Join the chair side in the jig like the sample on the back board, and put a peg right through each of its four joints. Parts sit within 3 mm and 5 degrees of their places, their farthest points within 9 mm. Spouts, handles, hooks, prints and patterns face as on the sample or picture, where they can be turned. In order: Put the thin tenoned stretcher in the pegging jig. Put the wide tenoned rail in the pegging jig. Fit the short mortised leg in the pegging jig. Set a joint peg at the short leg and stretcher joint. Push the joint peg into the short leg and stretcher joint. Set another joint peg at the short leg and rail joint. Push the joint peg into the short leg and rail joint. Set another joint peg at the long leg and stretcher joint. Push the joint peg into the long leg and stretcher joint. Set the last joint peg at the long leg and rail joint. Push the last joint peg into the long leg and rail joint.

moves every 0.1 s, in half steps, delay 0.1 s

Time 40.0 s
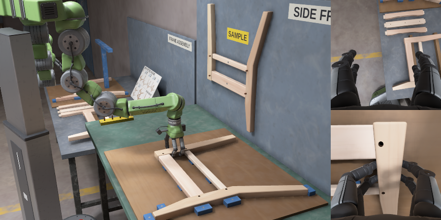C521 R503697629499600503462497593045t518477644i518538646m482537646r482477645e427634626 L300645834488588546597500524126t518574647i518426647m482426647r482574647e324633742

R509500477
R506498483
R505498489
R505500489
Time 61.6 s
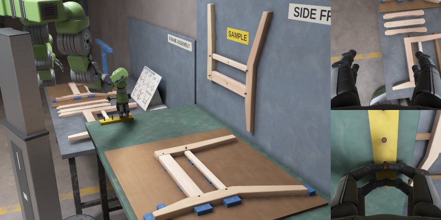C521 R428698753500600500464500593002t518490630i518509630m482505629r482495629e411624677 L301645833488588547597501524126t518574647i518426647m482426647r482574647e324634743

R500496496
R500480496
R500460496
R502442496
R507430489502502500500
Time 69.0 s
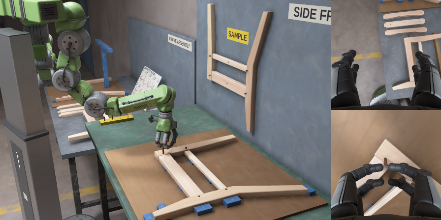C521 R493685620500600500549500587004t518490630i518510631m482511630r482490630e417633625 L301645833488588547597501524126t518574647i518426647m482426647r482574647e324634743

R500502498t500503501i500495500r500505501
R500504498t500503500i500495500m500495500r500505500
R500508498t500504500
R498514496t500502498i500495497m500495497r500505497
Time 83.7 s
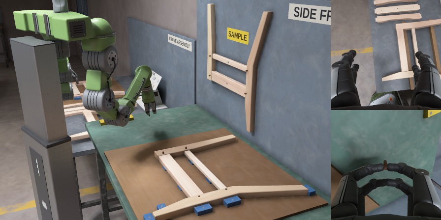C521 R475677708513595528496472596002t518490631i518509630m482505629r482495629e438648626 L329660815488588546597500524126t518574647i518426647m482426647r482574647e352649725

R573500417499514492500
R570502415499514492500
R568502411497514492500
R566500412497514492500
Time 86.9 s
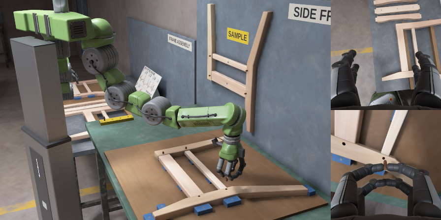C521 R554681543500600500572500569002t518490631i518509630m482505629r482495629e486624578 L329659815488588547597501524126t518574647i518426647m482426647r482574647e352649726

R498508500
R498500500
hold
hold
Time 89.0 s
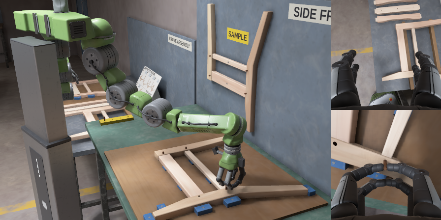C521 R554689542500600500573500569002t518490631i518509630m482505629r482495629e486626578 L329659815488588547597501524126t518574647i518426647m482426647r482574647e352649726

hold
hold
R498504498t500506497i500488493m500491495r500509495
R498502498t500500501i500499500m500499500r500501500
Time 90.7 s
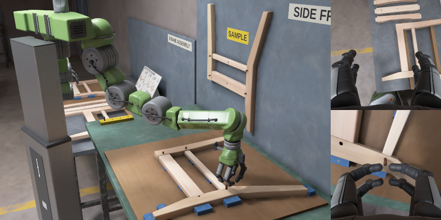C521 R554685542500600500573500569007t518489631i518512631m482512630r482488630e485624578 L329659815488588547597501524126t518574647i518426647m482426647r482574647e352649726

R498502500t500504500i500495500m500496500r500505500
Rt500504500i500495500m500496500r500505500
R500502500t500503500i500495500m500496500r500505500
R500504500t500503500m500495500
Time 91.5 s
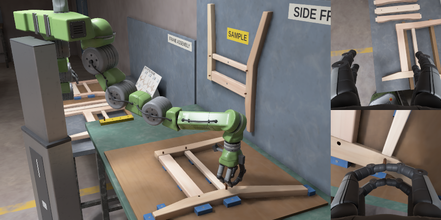C521 R554687542500600500572500569000t518495629i518506630m482506630r482495631e486625578 L329659815488588547597500524126t518574647i518426647m482426647r482574647e352649726

R494530499
R496534500r500505497
R496540500
R496544500
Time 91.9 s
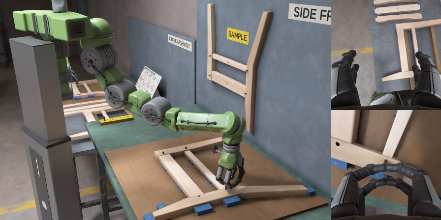C521 R553689542501600500573499569000t518495627i518507629m482506630r482495630e486625578 L328660816488588546597500524126t518574647i518426647m482426647r482574647e352649726

R496546500
R494550501i500493499
R494550501
R492548501
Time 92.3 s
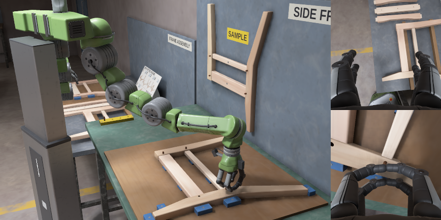C521 R554692542501600500573499569000t518495627i518507628m482506630r482495630e486626578 L328660816488588546597500524126t518574647i518426647m482426647r482574647e352649726

R490544501
R490544501
hold
hold
R490532501
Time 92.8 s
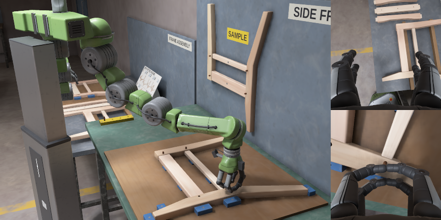C521 R554692542501600500573499569000t518495626i518507628m482506630r482495630e487625577 L328660816488588546597500524126t518574647i518426647m482426647r482574647e352649725

R488522501
R488516501
R486514502
hold
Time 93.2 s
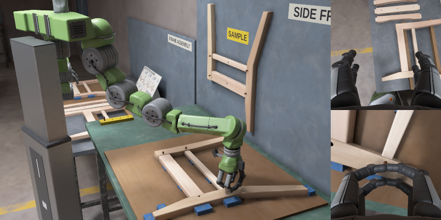C521 R554692542500600500573500569000t518496627i518508629m482506630r482495630e485626578 L329659815488588547597501524126t518574647i518426647m482426647r482574647e352649726

R488518499
R490524499i500491497m500494497r500506497
R490532501t500502501i500490496m500494496r500507496
R492540501t500502501i500489496m500493496
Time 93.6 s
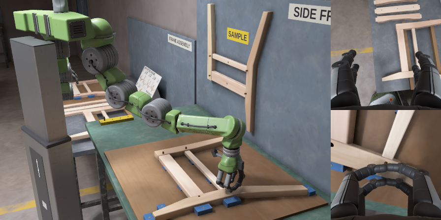C521 R553692542501600500573499569000t518497627i518509630m482506630r482495631e485626578 L328660815488588546597500524126t518574647i518426647m482426647r482574647e352649726

R492546501i500488495m500492495r500508495
Rt500503502i500487495m500491495r500509495
R490540501t500503501i500486494m500490494r500510494
hold
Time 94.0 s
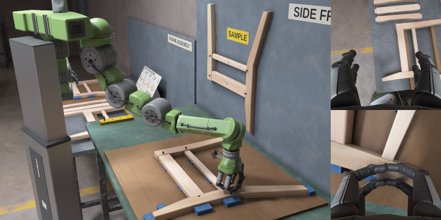C521 R553694542501600500573499569000t518497626i518509630m482506630r482495630e486627578 L329660815488588546597500524126t518574647i518426647m482426647r482574647e352649726

Rt500504501i500485493m500489493r500511493
R492528499
R494514499t500499502i500491495m500494495r500506495
R498496500t500491504i500502499m500505499r500494499
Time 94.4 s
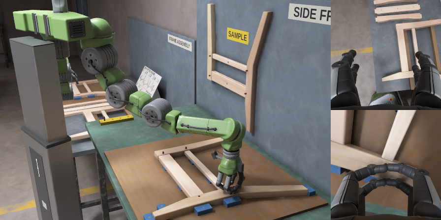C521 R553694542500600500573499569000t518497626i518509630m482506630r482495630e486627578 L328660816488588546597500524126t518574647i518426647m482426647r482574647e352649726

R497472508498498500500t500484505i500510500m500512500r500487500
R494450521498496496500t500485505i500511501m500513501r500487501
R489450556495492489500t500492501i500509501
R483464591494488485500m500504501
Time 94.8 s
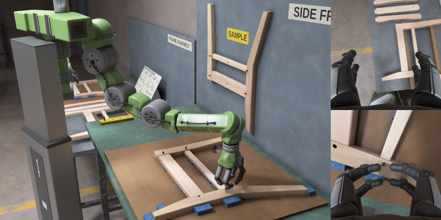C521 R553686548504600498570498571021t518481631i518518630m482518630r482482630e481630583 L329659815488588547597501524126t518574647i518426647m482426647r482574647e352649726

R481482607494486483500r500498500
R481494611494484483500
R481502611496484484500
R479504609498484486500
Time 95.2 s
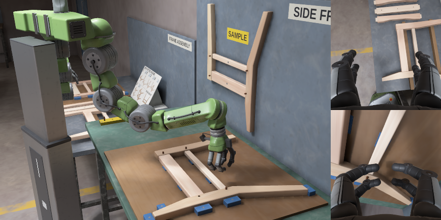C521 R549684572517598495561493579023t518480630i518520630m482519631r482481630e467641597 L329659815488588546597501524126t518574647i518426647m482426647r482574647e352649726

R477502608501484488500
R475502608501484488500
R472502606503484490500
R470502606503484492500
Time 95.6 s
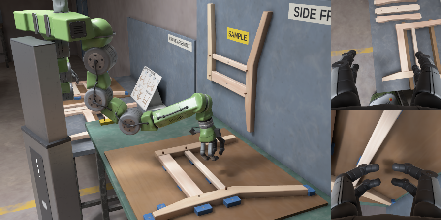C521 R544684596527596497551489585023t518480630i518520630m482519631r482481630e454647605 L329659815488588547597501524126t518574647i518426647m482426647r482574647e352649726

R468500605505484493500
R466502603505484493500
R464502599505484493500
R458502600505484495500
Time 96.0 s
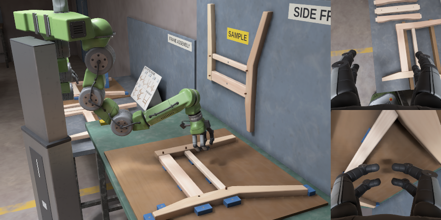C521 R536684619532595502540484590023t518480630i518520630m482519631r482481630e444650610 L329659815488588546597501524126t518574647i518426647m482426647r482574647e352649726

R453500598508484497500
R453500596508486499500
R451500595508486501500e474500501
R449500595508486501500e478498501
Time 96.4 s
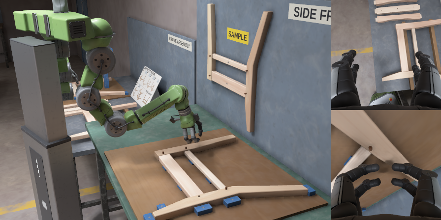C521 R525684641533594510529480593023t518480630i518520630m482519631r482481630e436651611 L329659815488588546597501524126t518574647i518426647m482426647r482574647e352649726

R447502593508486501500e482502500
R446500591508486501500e486504500
R444500591508486503500e492502501
R440498590508486503500
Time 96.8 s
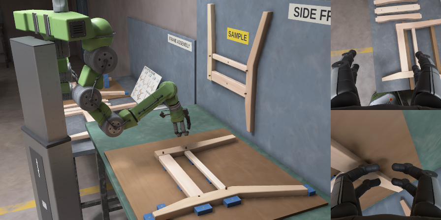C521 R515684659531593517521476595023t518480630i518520630m482519631r482481630e433651611 L329660815488588546597501524126t518574647i518426647m482426647r482574647e352649725

R436500584507486505500
R431500583505486507500
R429500581505486507500
R427500579505486507500
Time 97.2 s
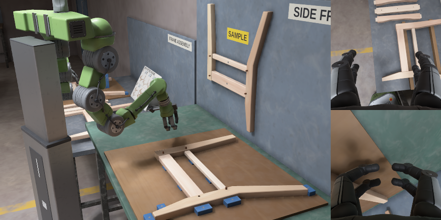C521 R500684678526594523513473596023t518480630i518520630m482519631r482481630e433651612 L329660815488588546597501524126t518574647i518426647m482426647r482574647e352649725

R425500578505486507500
R425498578503486508500
R424498576503486508500
R420498574501486508500
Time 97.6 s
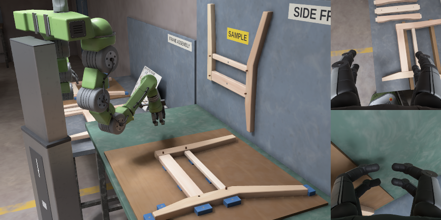C521 R481684698518594527503472596023t518480630i518520630m482519631r482481630e434651617 L329660815488588546597501524126t518574647i518426647m482426647r482574647e352649725

R418500570499486508500
R415500567499486508500
R413498563497486508500
R413498561495484509500
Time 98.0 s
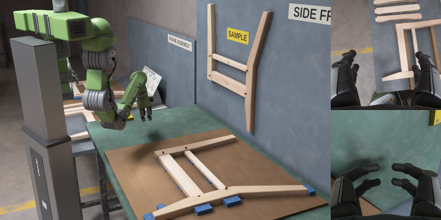C521 R462684712511596526495474596023t518480630i518520630m482519631r482481630e435650626 L329660815488588546597501524126t518574647i518426647m482426647r482574647e352649725

R411498561493484507500
R408498559493484507500
R406498558493484505500
R406498554491484505500
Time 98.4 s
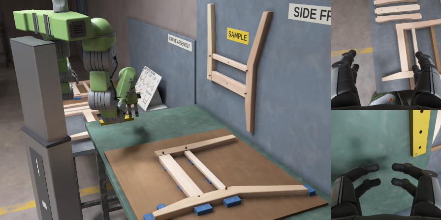C521 R441684726504598521484480597023t518480630i518520630m482519631r482481630e432646639 L329660815488588546597501524126t518574647i518426647m482426647r482574647e352649725

R405496552486484504500
R403498550484484504500
R403500548484482502500
R403504546484482502500
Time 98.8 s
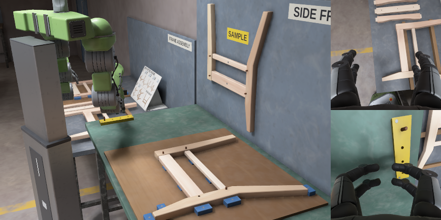C521 R423684735501599511474490596023t518480630i518520630m482519631r482481630e428641651 L329660815488588547597501524126t518574647i518426647m482426647r482574647e352649725

R416516540486486502500
R433528532488488501500
R460532517494492501500
R485528506
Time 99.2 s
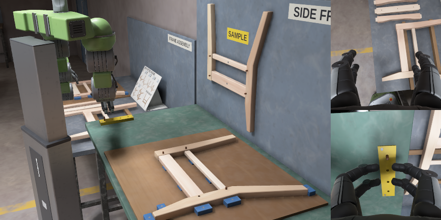C521 R405689743501600500464500593023t518480630i518520630m482519631r482481630e419632666 L329660816488588546597501524126t518574647i518426647m482426647r482574647e352649725

R498516498
hold
R502500498500500500500
R502500498
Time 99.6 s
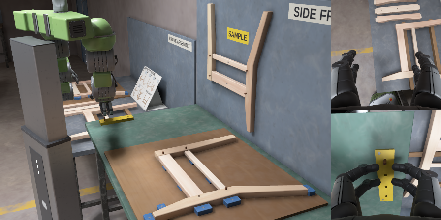C521 R405692744500600500464500593023t518480630i518520630m482519631r482481630e418632667 L329659815488588547597501524126t518574647i518426647m482426647r482574647e352649725

hold
hold
hold
R502498496
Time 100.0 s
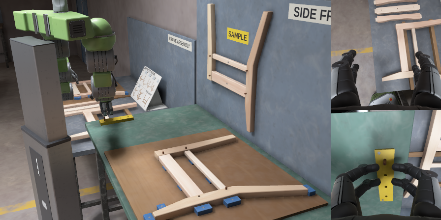C521 R405692744500600500464500593023t518480630i518520630m482519631r482481630e418631668 L329660815488588546597500524126t518574647i518426647m482426647r482574647e352649725

R502496496
R502496496
hold
hold
hold
